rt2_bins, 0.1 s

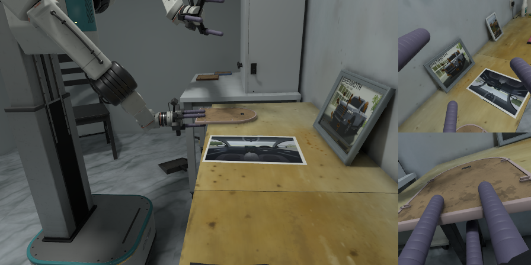R 535 114 4, 100 8 1, 7 -86 50, 54. L 599 59 399, 67 -72 -14, -74 -68 -5, 116. Camera 651 -1023 376, -11 93 -36, 99 10 -5

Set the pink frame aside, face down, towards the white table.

0 123 128 128 128 129 128 131 128 128 128 128 128 128 0
